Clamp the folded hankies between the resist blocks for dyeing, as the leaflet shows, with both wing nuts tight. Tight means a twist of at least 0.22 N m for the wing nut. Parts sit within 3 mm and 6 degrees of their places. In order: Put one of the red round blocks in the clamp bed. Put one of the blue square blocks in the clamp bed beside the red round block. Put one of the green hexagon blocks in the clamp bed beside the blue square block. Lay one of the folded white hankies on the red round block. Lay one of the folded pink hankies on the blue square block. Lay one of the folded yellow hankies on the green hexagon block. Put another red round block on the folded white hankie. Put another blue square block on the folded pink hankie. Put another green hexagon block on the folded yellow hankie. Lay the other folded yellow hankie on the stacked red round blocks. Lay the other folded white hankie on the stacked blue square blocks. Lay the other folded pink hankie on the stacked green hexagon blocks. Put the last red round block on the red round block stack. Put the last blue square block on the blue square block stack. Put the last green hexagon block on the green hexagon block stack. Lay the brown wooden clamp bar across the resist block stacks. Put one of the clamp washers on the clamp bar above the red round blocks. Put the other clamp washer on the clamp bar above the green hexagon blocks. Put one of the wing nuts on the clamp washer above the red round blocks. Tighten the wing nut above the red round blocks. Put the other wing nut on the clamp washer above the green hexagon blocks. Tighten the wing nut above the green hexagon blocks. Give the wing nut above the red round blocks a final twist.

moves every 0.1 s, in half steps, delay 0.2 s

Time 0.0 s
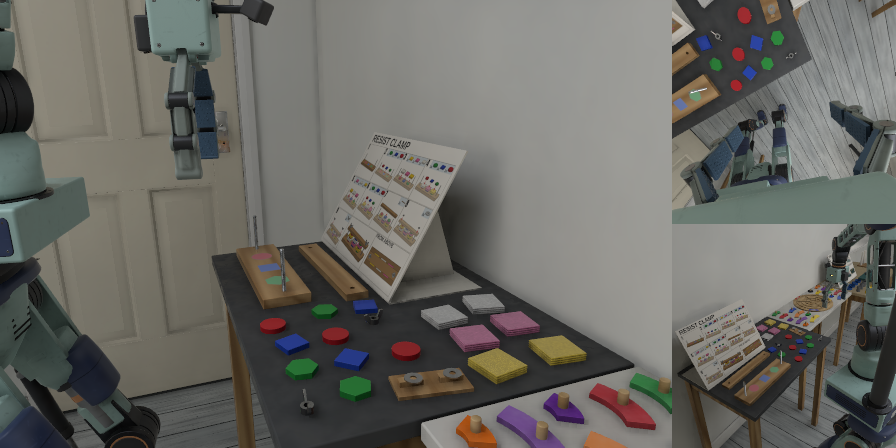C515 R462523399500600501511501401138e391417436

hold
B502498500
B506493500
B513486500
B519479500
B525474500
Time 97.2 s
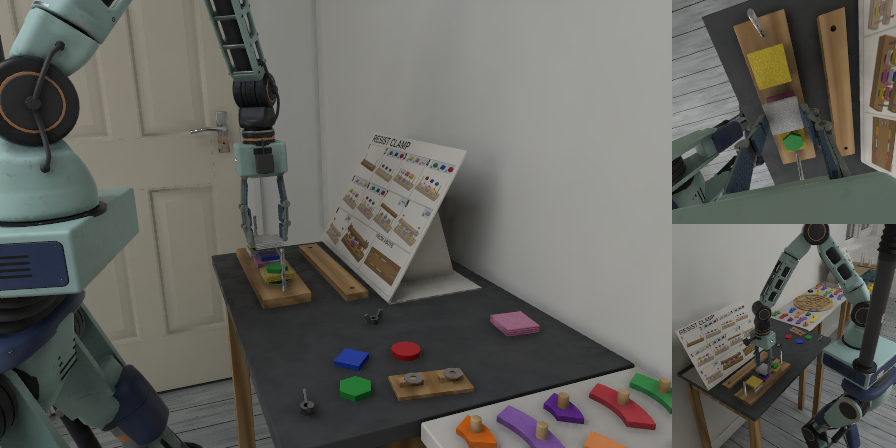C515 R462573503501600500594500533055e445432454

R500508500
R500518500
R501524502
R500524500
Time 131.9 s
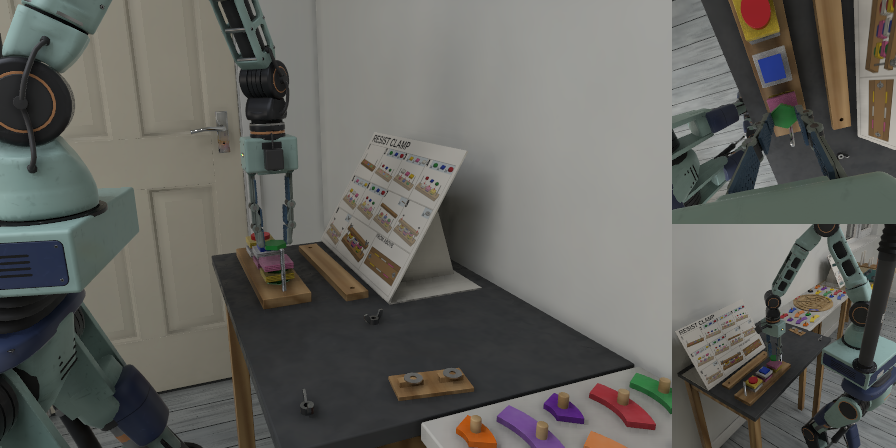C515 R468569485499600500594501533039e445427441

R500510500
R500520500
R501524502
R501522502
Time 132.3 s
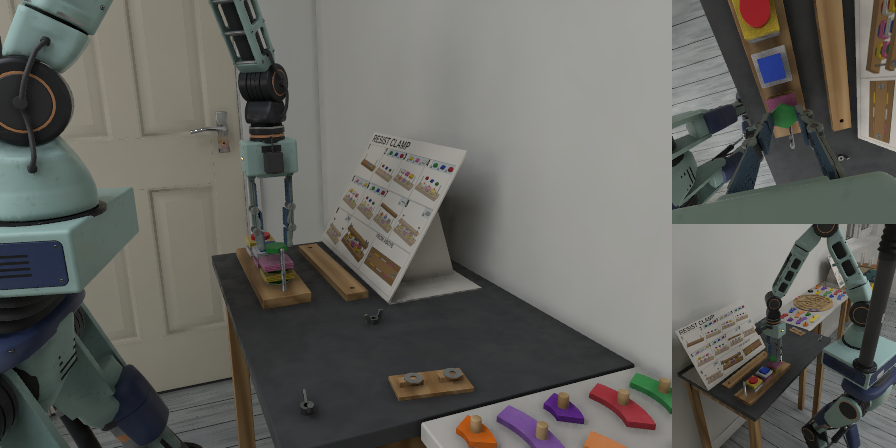C515 R468571485500600500594500533039e445427442

R500514500
R500508500500502500515
R500502500500500500509
hold
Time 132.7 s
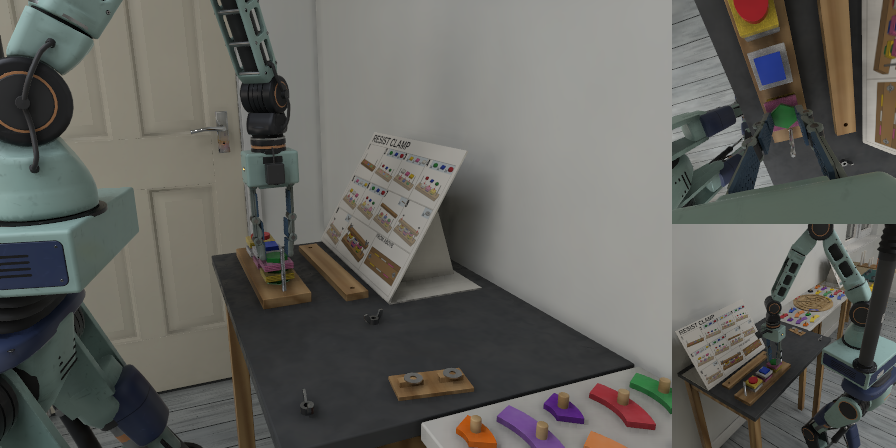C515 R468575485500600500594500533039e448429445

hold
R500498500
R500488500
R501474502500500500510
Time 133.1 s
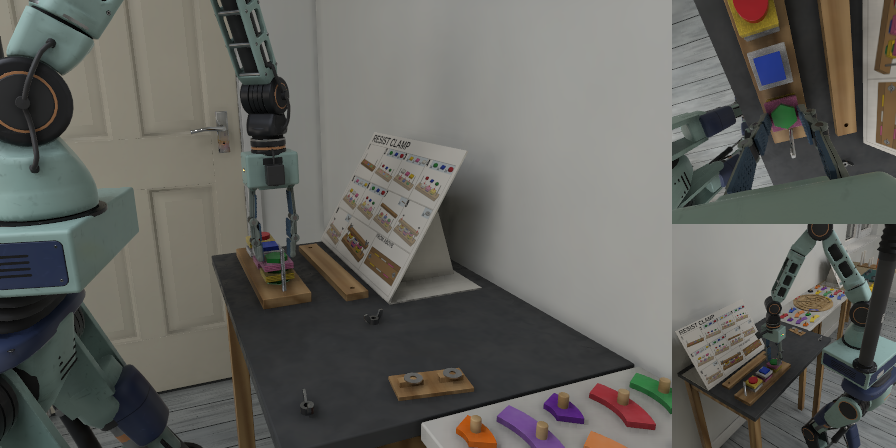C515 R468575485500600500594500533049e448430445

R510456507
R525450517
R548476534
R570514550
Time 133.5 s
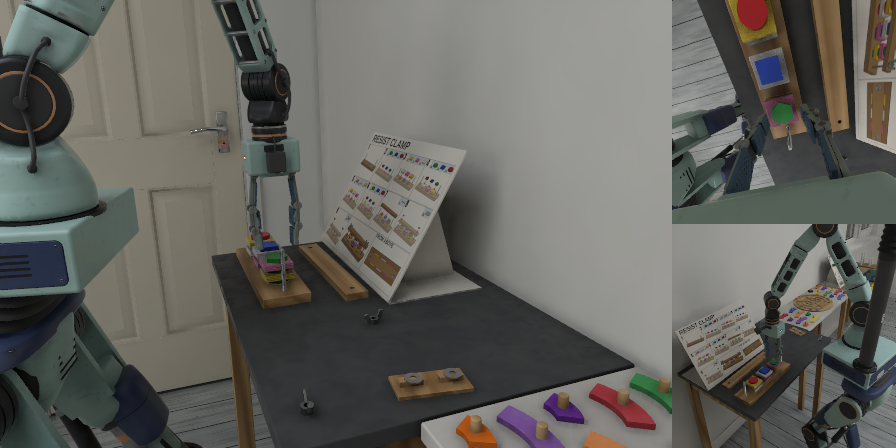C515 R470568486500600500594500533058e445427442

R576542556
R572550554
R565550547500498497500
R554548539
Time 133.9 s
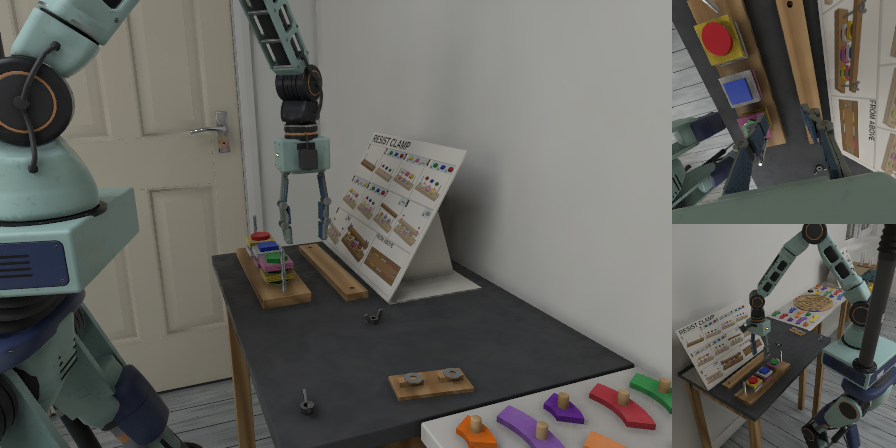C515 R484572497499600500594501533058e454434446

R535538527
R517526512
R506514505
hold
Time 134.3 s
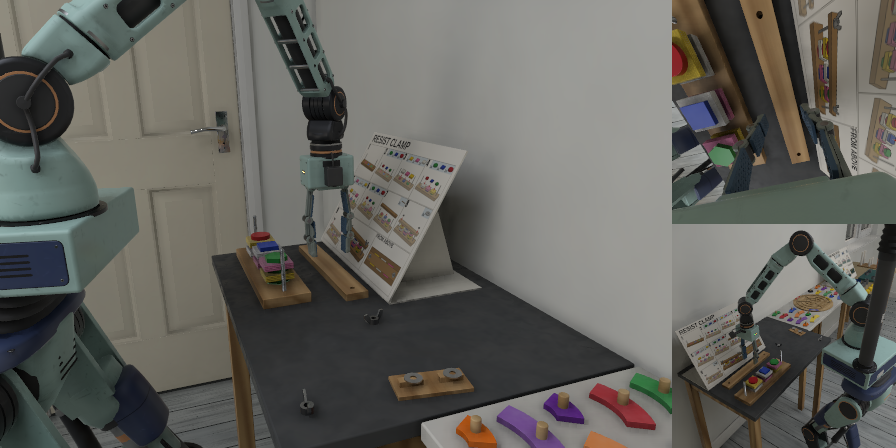C515 R494581504499600500594501534058e463446453

hold
hold
R500508500
R500518500
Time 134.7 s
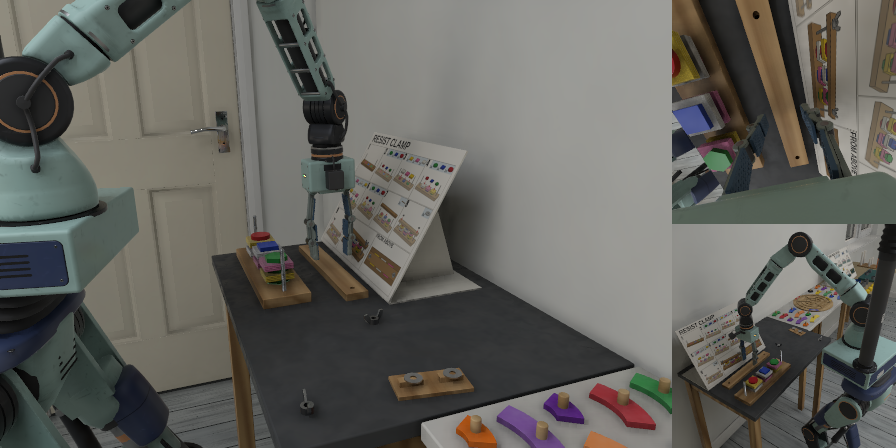C515 R494582504500600500594500534058e464447454

R498532501
R498536501
R500530500
R501516502
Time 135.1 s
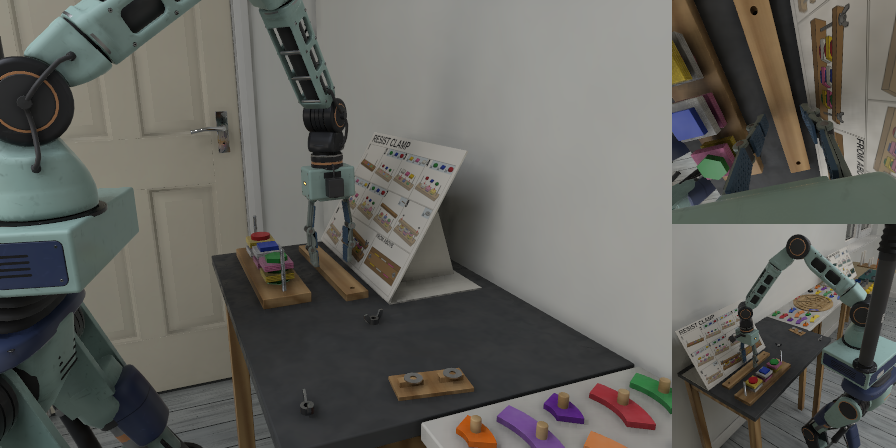C515 R494587505500600500594500534058e465449455

R500508500
R500504500
hold
R500500500
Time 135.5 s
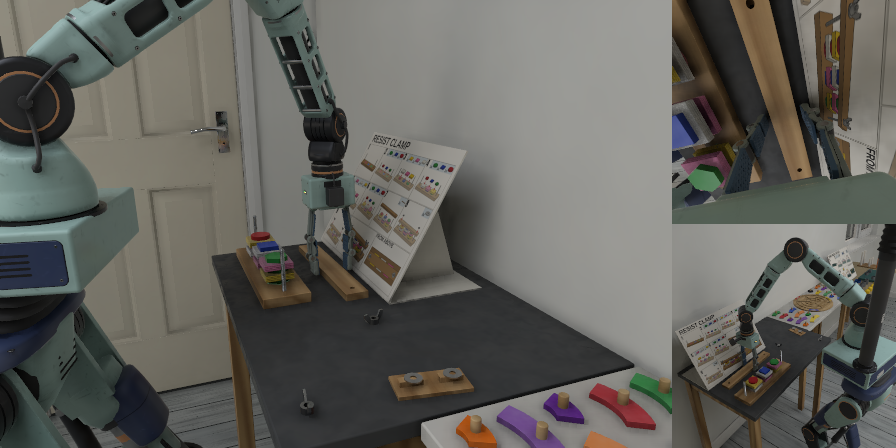C515 R494591505500600500594500534059e466452457

R500500500502500499479
hold
R500500500500500500500
hold
R500500500
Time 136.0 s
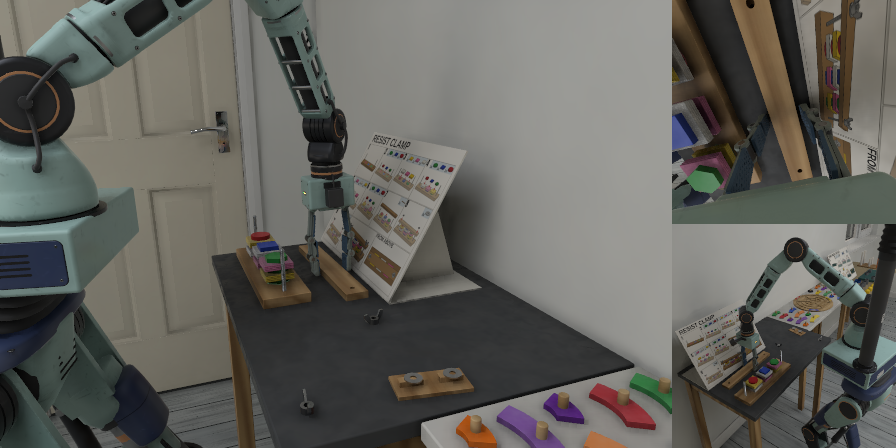C515 R494591505501600501594499534051e466452457

hold
R500494500500500500493
R500482500500500500504
R494462499
R482442499
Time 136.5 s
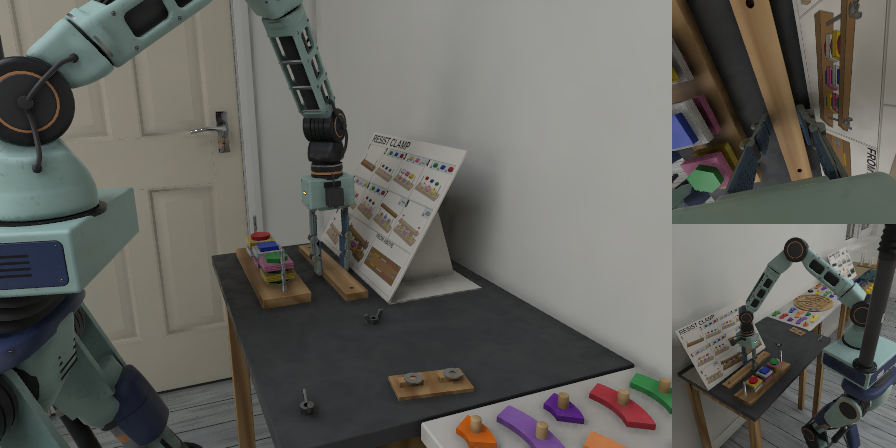C515 R494590505500600500594499534044e466451457

R466426498
R448418497498502501500
R438424497
R437432499
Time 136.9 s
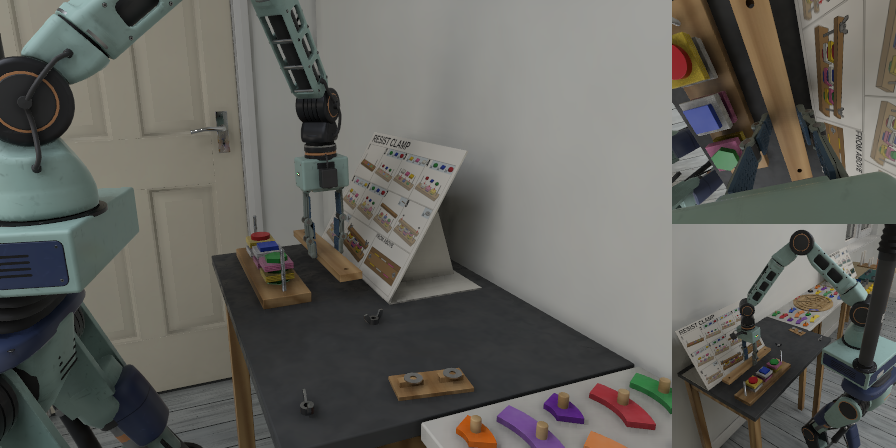C515 R490579504501600501594499534044e460443453

R449454498
R466480498
R483498500
hold
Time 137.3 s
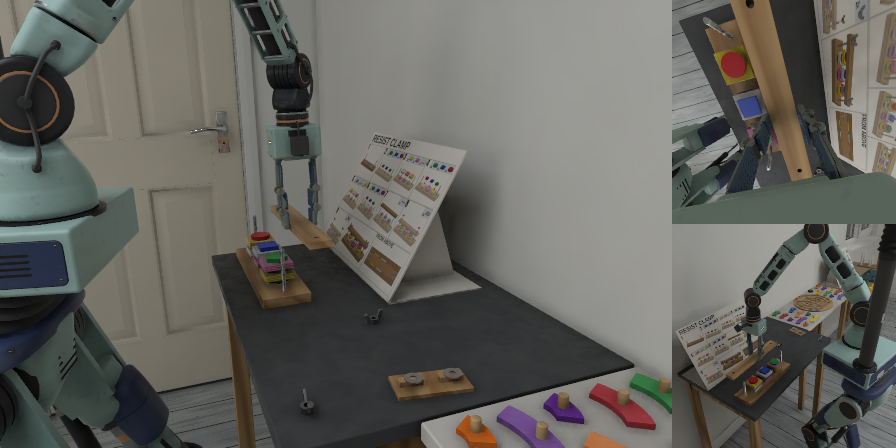C515 R478565504501600500594499534044e449432448

hold
R500498500
hold
hold
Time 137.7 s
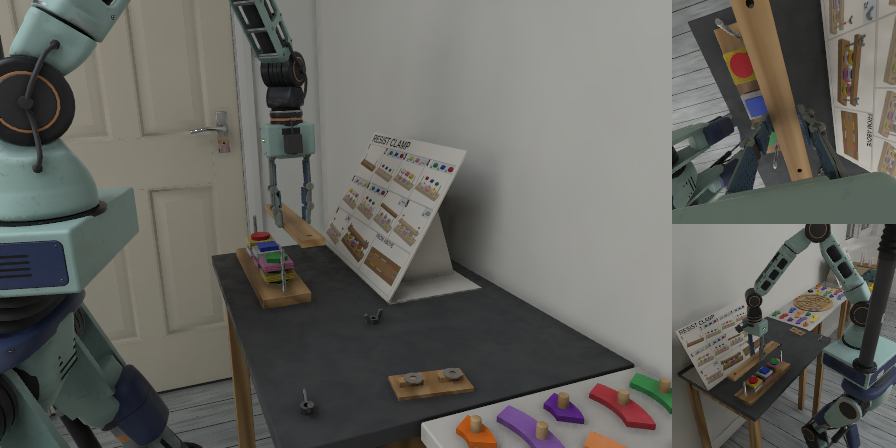C515 R476564504500600500594500534044e448431448

R489500496
R477500492
R458500487
R445502483
R452500483501502502500
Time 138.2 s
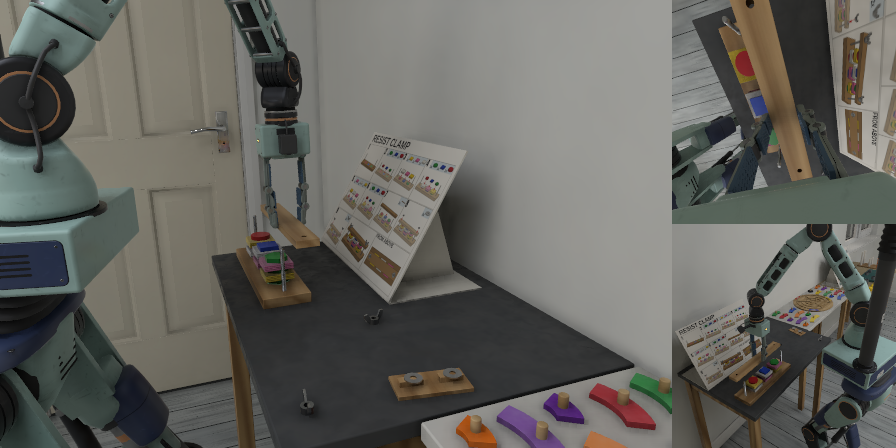C515 R472564502500600500594500534044e447430448

R469500488
R486504495
R494508499
R498510501
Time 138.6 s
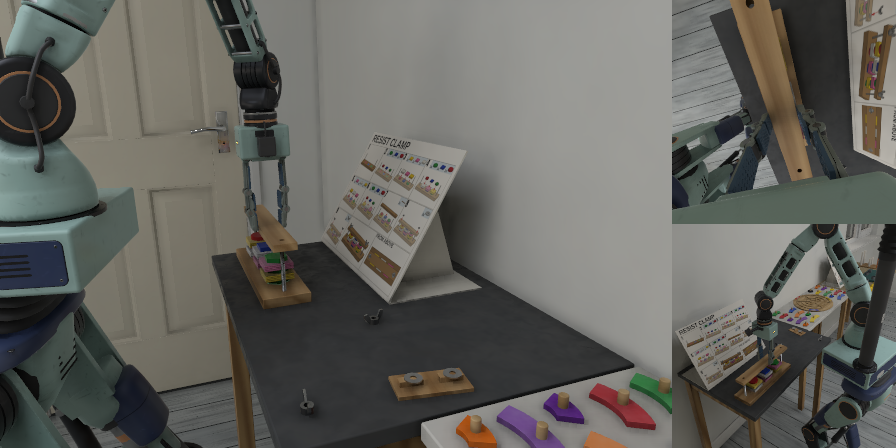C515 R463565499500600501594500533044e442427447

R500510500
R500510500
R500508500
R500504500
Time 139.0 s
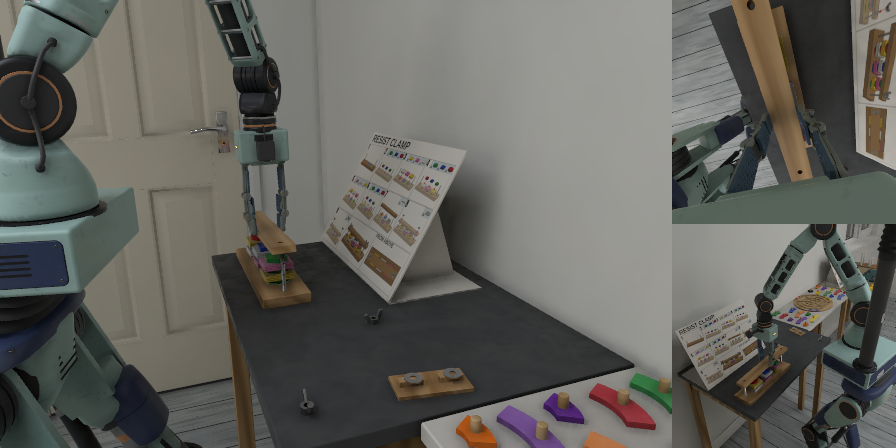C515 R463567499500600500594500533044e443428448

hold
hold
R500508500
R500518500
R500526500
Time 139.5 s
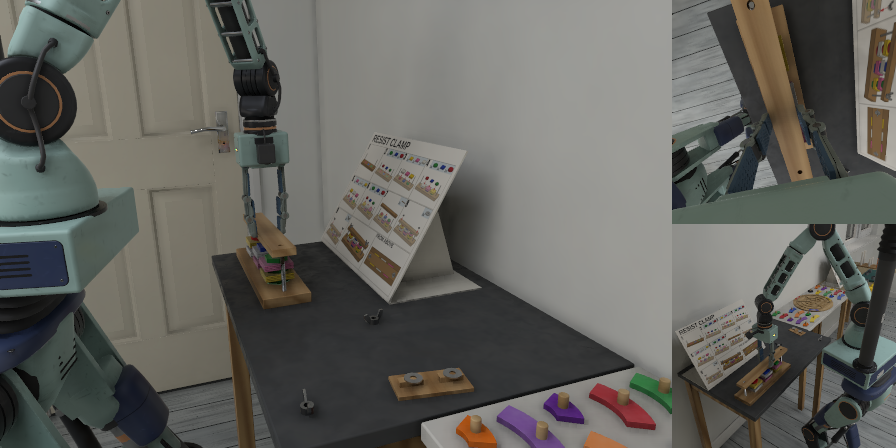C515 R463568499500600500594500533044e443428448

R500524500
R500514500
R499508498500500500514
R499506498499500498509
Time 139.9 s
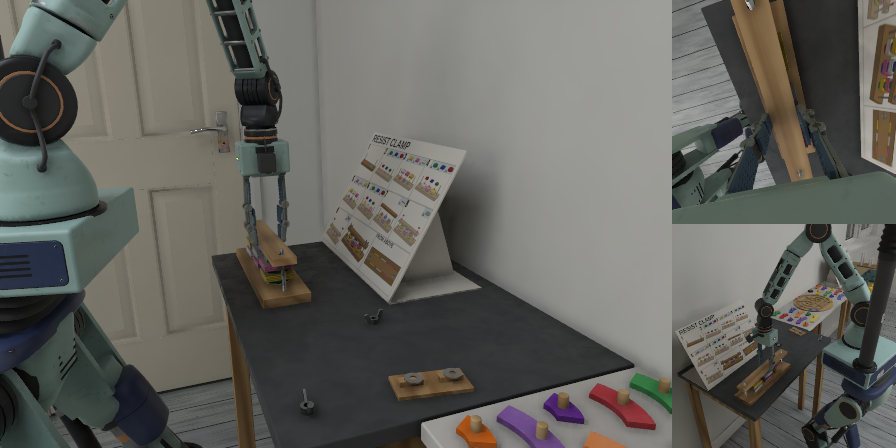C515 R463573499499600501594500533044e446431451

hold
hold
R502496499
R500486500
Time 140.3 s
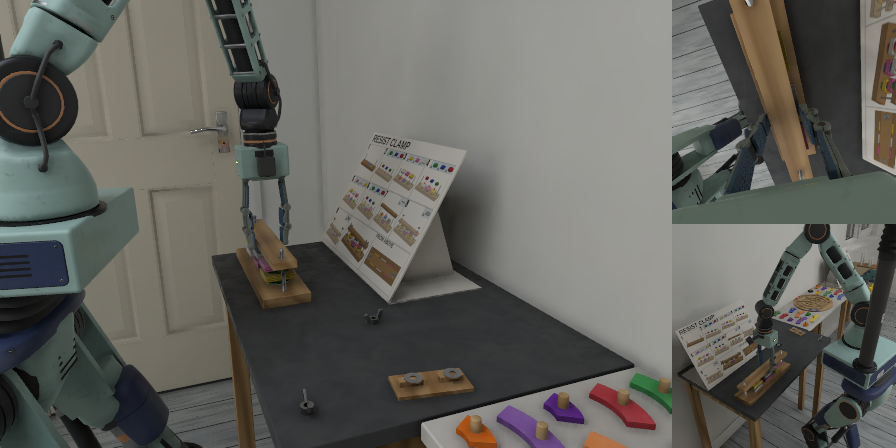C515 R463574499500600500594500533053e446431452

R500470500500502500485
R504446492500512500500
R511430482501524502500
R523440458501534502500
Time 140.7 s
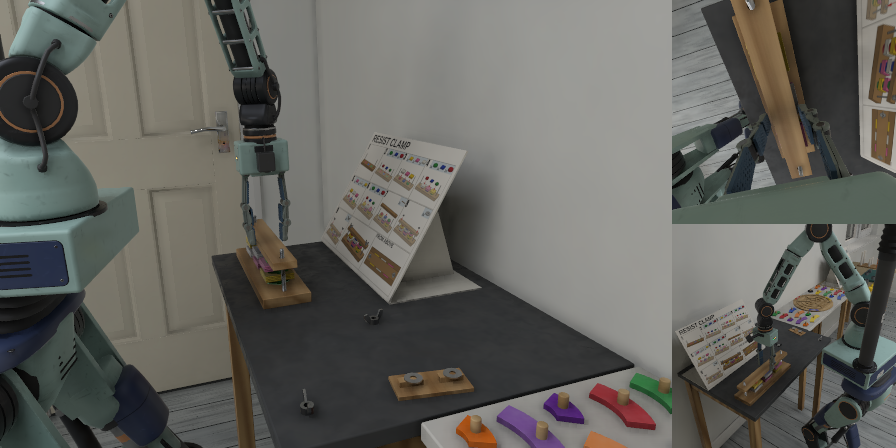C515 R463571499500600500595500532047e444430450

R538462434498536501500
R546488421498538501500
R548506417500538500500
R547516415500538500500
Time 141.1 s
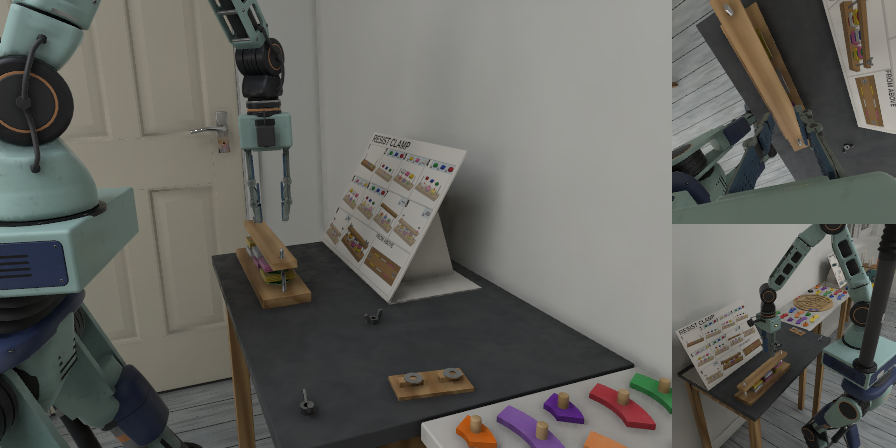C515 R468558491500600501599500511038e437423440

R550518416498538501500
R548518417498538501500
R549518419500538500500
R548518417500538500500
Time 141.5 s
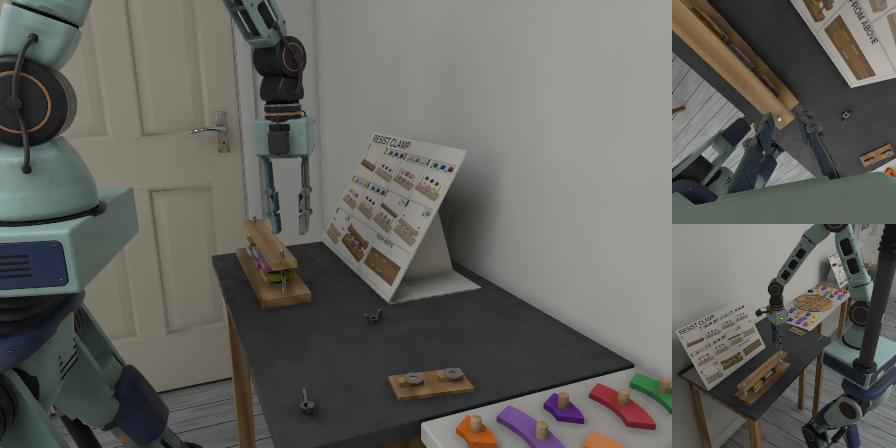C515 R479561473500600501598501482038e439422434

R548518417499538498500
R548518420499538498500
R548518417499540498500
R548518414498538501500
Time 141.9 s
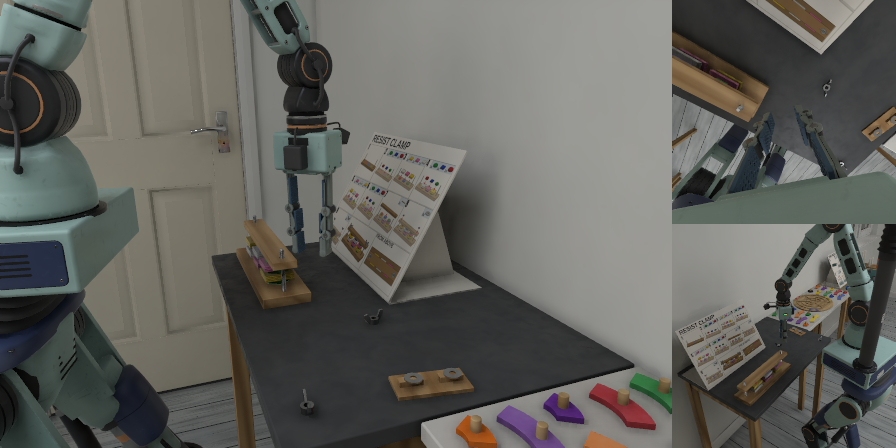C515 R490565455499600501589501454038e444424428

R550518416498538501500
R548518417499538498500
R548518420499538498500
R548518417499538498500
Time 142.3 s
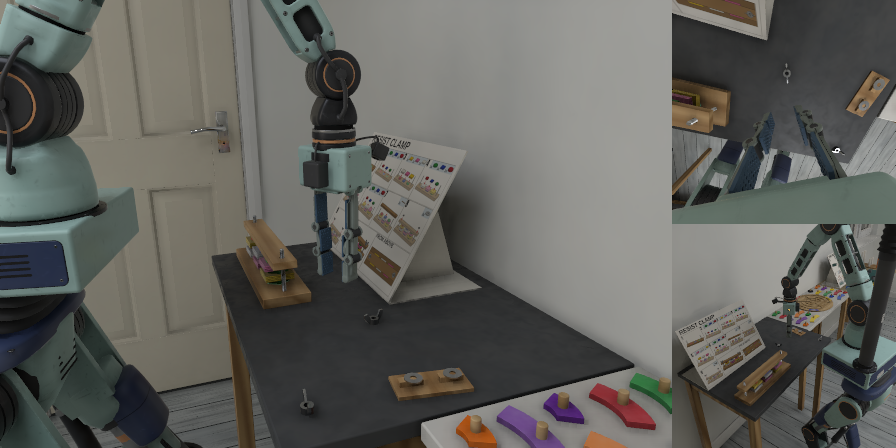C515 R500569437499600501572501430038e451427423

R548518417499538498500
R548518420499538498500
R548518417500538500500
R546520421500536500500
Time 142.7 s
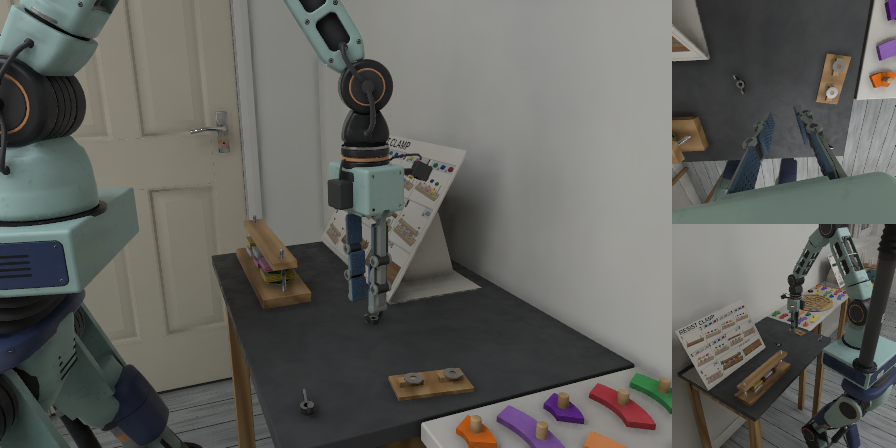C515 R511573419500600501549501413038e458432416

R540522430499532498500
R527524453497524500500
R515520474499516498500
R507512490499508498500
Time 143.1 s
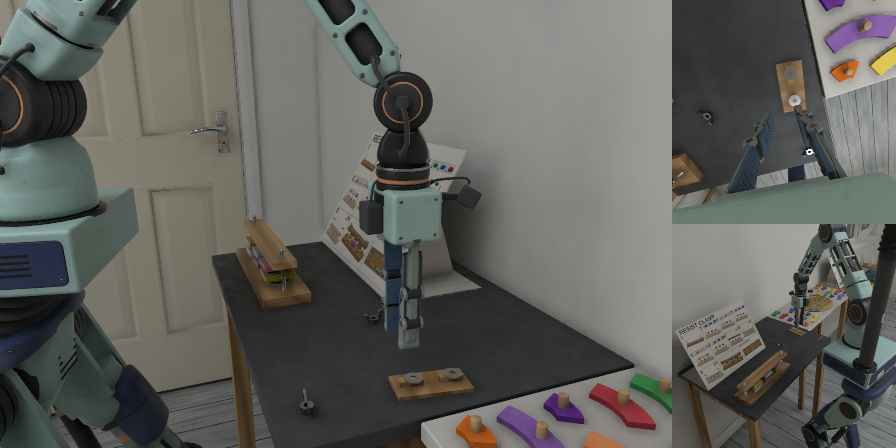C515 R521577403499600501524501403038e466439410

hold
hold
hold
R501510502
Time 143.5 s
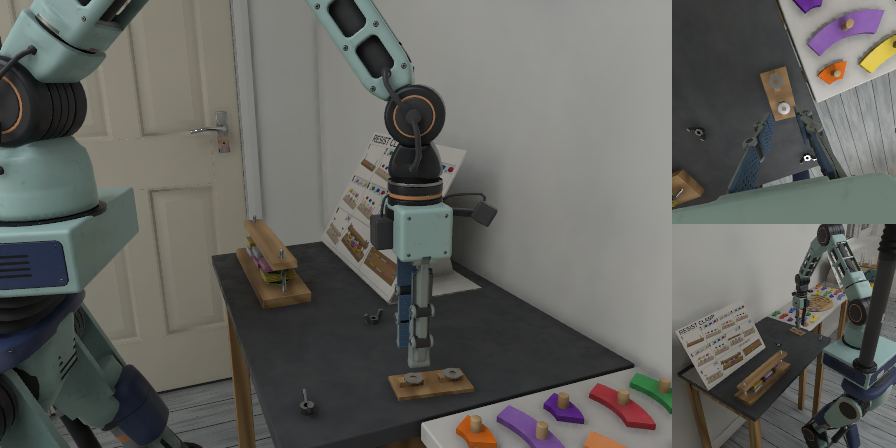C515 R523580399499600501516501401038e468442409

R503520500
R503534500
R502538499
R502532499
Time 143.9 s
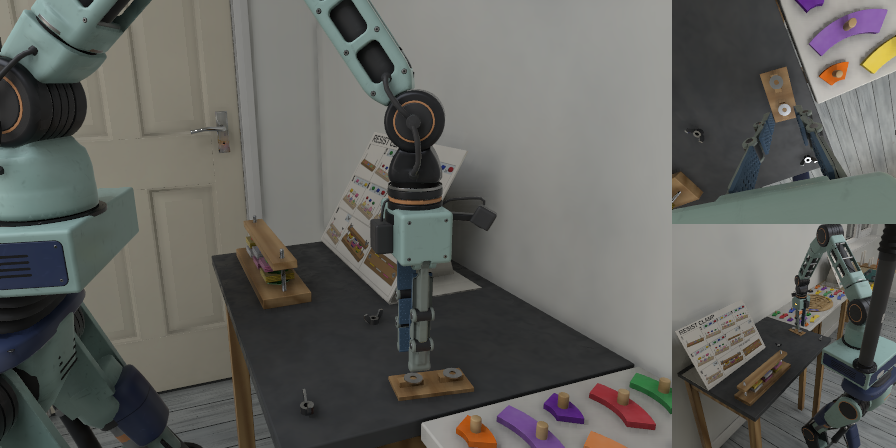C515 R523582399499600500517500401038e470443409

R500520500
R500510500
R500504500
hold
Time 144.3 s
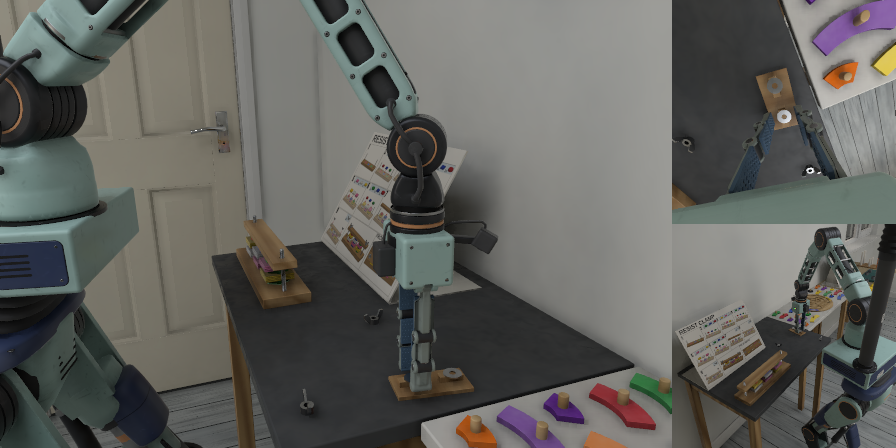C515 R524589399499600500517500401038e473448408

R500500500500500500480
hold
hold
hold
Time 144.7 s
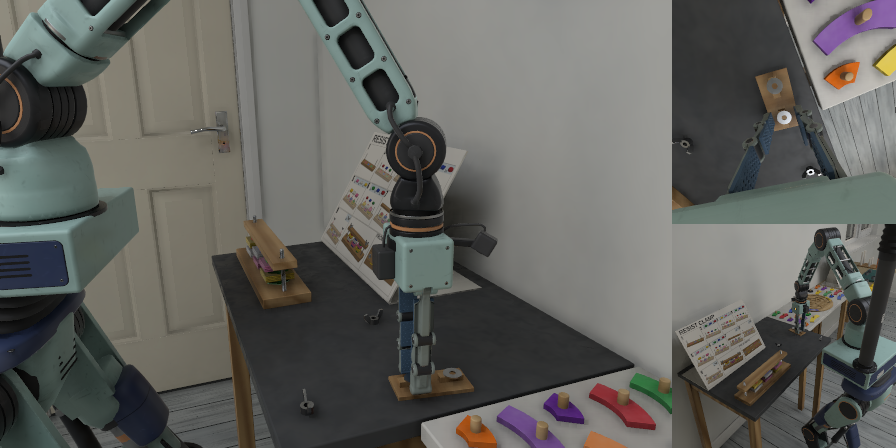C515 R524590399500600500517500401036e473448408

R500498500
R500488500
R498476504500500500494
R490462520
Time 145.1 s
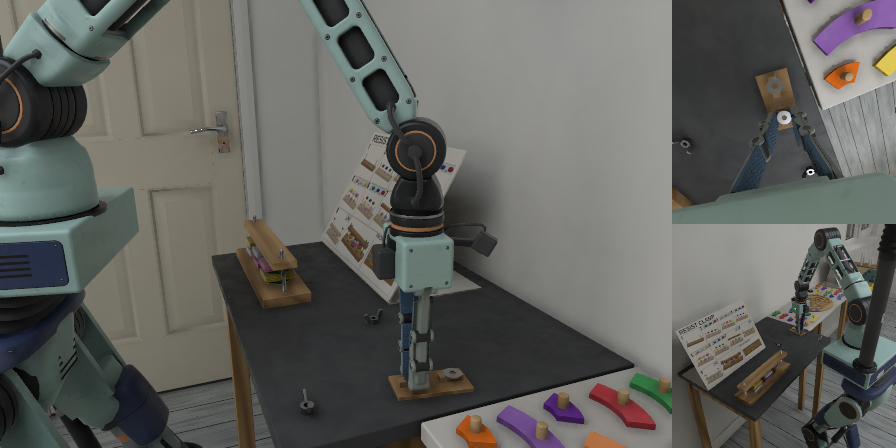C515 R524589399500600500517500401023e473448408

R480454540
R469458565
R460474584
R456482595
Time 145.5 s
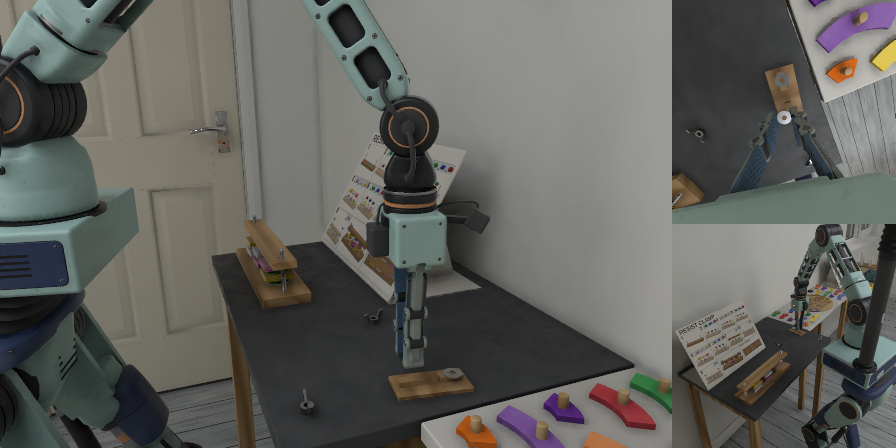C515 R522582403500600500516500401023e468442411

R456484595501502502500
R453486595
R454486596
R454486596
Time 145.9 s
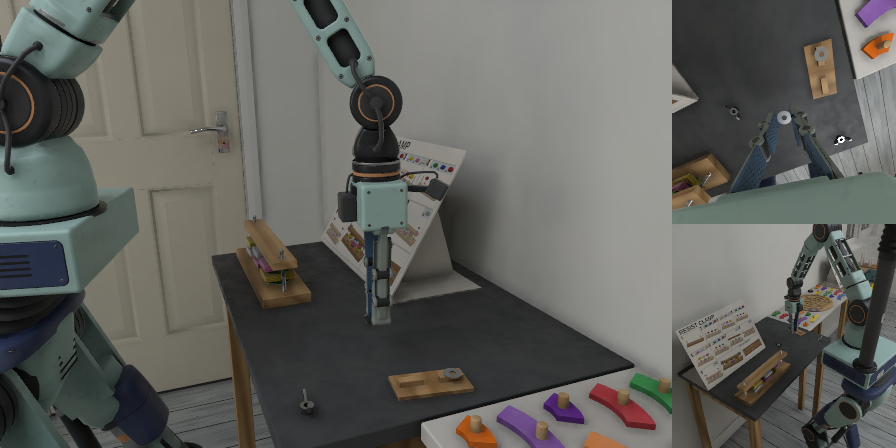C515 R512577422500600500516500401023e461435422

R453486595
R453486595500502500500
R456486595
R456486595
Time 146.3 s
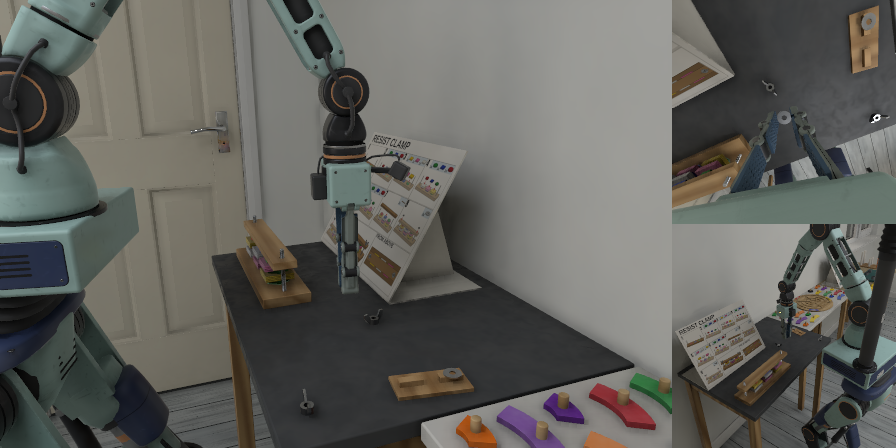C515 R502574443500600500516500401023e454430433

R455486593
R455484593
R456484595503502500500
R454486596
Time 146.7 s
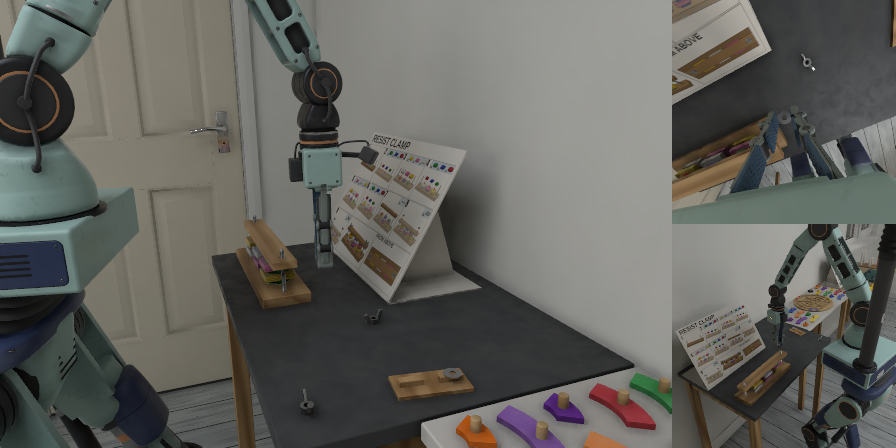C515 R492571464500600499515499401023e446428443

R454486596
R454484596
R453486595
R455486593500502500500
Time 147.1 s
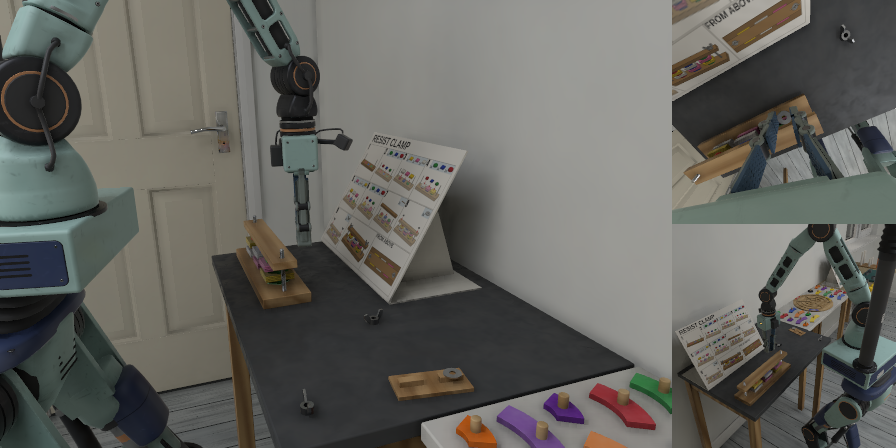C515 R482567484500600500514500401023e439427451

R456486595
R456484595
R456486595
R454486596
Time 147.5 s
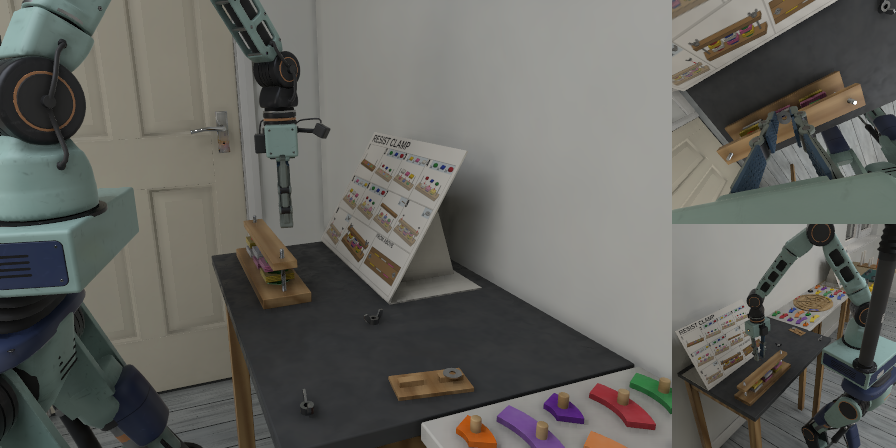C515 R471564505500600499513499401023e433429460

R455490593
R458502584503502500500
R465514571
R479522546e491524534
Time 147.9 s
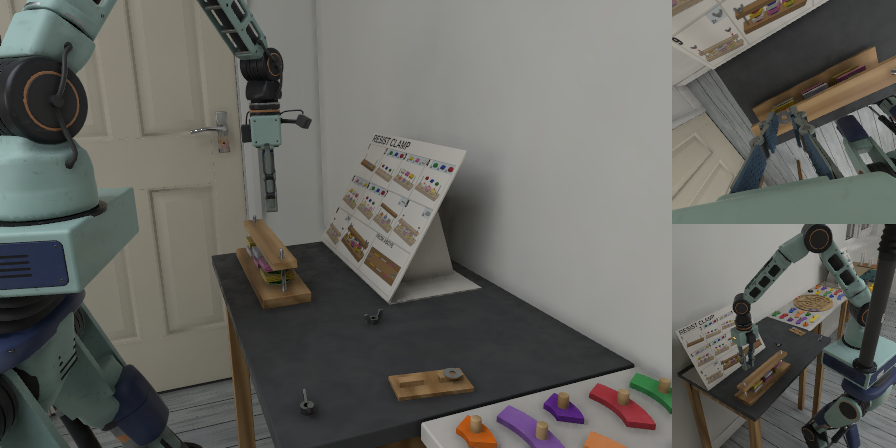C515 R461561525500600499513499401023e428433469

R493524518
R500516503
hold
hold
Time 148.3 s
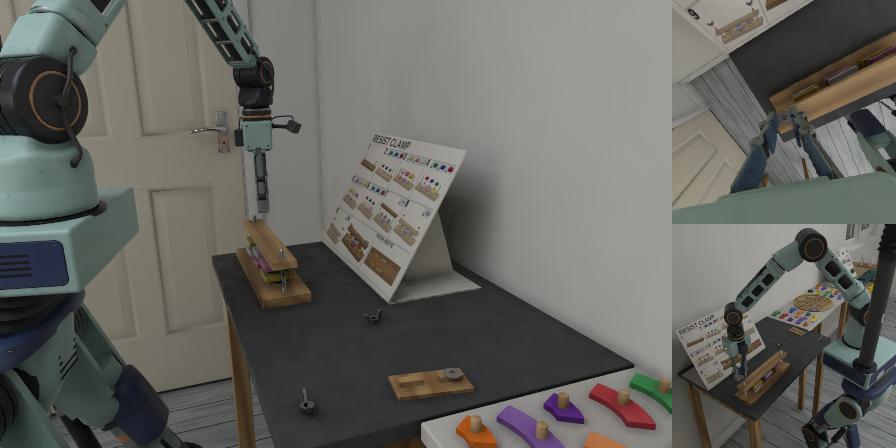C515 R456565536500600500512500401023e426438476

hold
R489502498
R480502497
R476504498
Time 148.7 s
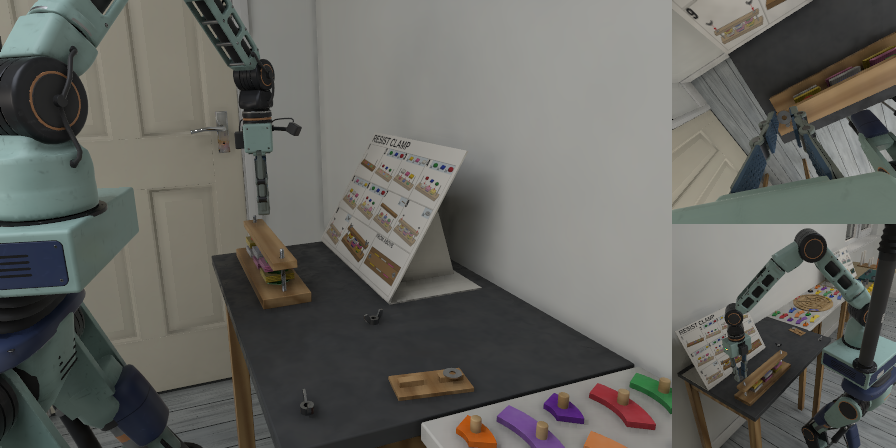C515 R456566536500600501512501401023e426438476

R478504497497502500500
R484506499
R496508501500500500500
R500508500
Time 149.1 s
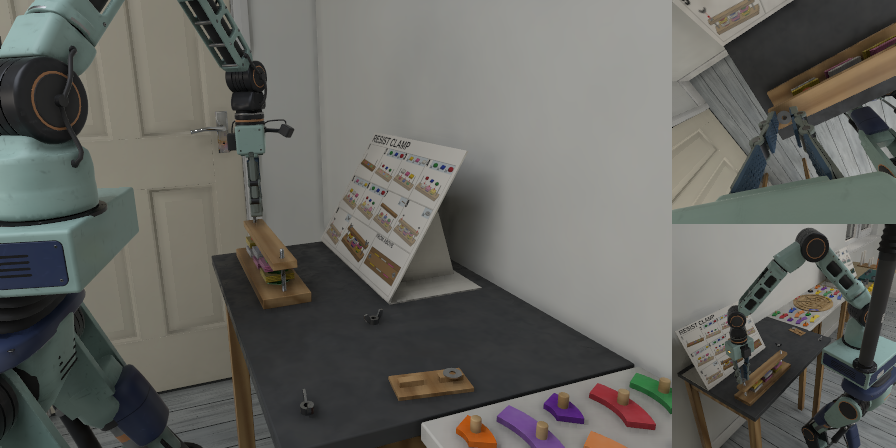C515 R452567535500600500511500401023e424437476

R500508500
R500508500
R500508500
hold
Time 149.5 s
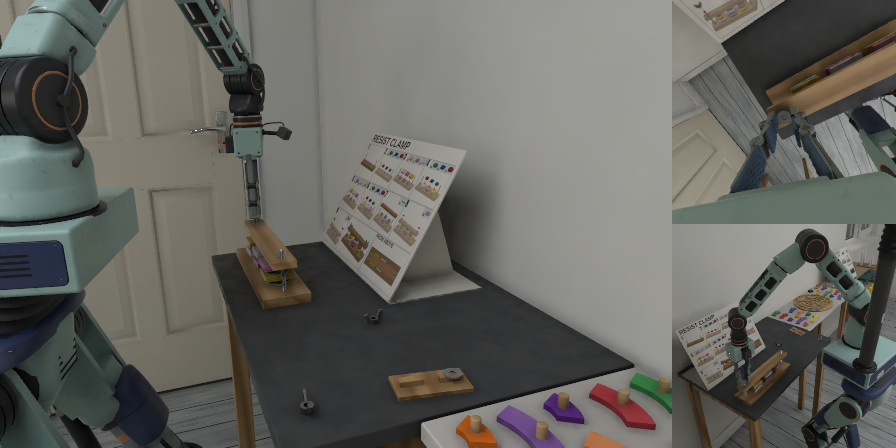C515 R451568535500600500511500401023e424438477

hold
hold
R500504500
R500506500
R500506500
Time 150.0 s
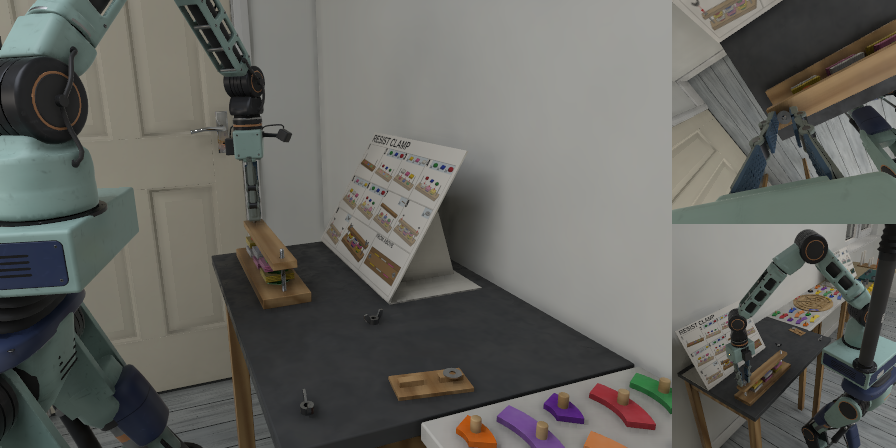C515 R451569535500600500511500401023e424438477

R500504500500500500514
R500502500500500500510
hold
hold
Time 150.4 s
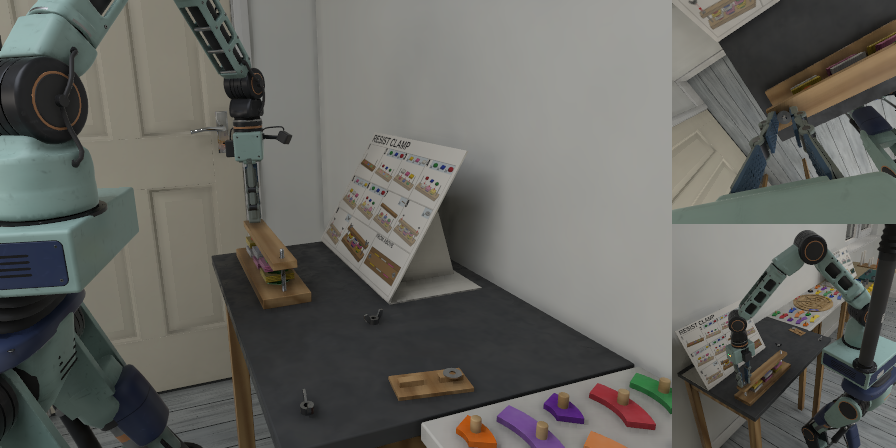C515 R451570535500600500511500401023e424439478

R500498500
R500488500
R502474496500500500505
R510458480
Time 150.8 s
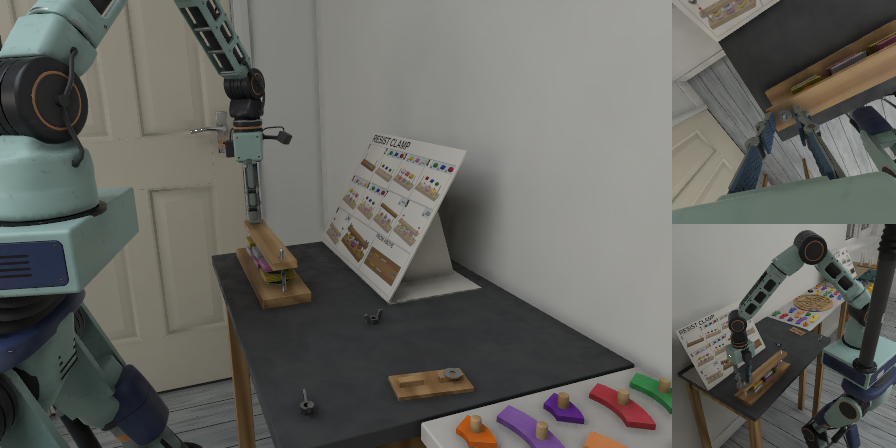C515 R451570535500600500511500401033e424439478

R525452459
R541468435
R552492416498498501500
R558506410
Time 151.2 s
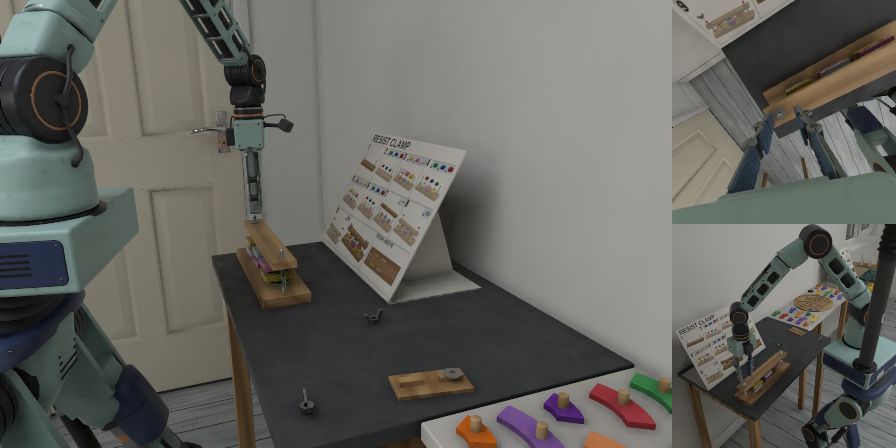C515 R454562531500600500511500401038e424433472

R558510410
R556512408500498500500
R558514407
R558512407
